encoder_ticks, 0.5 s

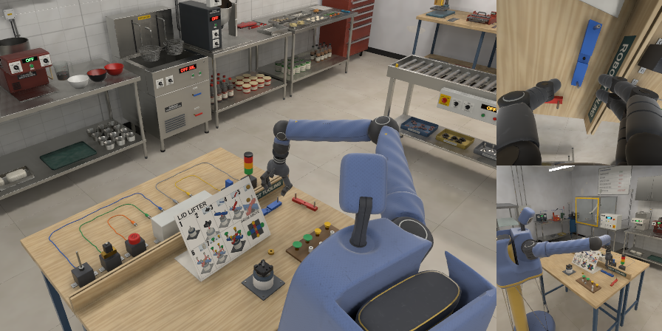R joints 105 42 -113 85 -72 6 108, 909 -356 135, 14 -1 -99, 90 43 13, 65, tips 0 -45 177, 15 43 178, -15 43 178. Torso joints 729. Base. Camera -509 672 1372, 72 -44 -53, -53 -85 -1
3240,2521,764,3017,1227,2113,3280,65,0,-45,177,15,43,178,-15,43,178,729,0,0,2048

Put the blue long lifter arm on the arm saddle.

3192,2478,750,2887,1224,2174,3342,66,0,-44,177,15,43,178,-15,43,178,727,0,0,2048
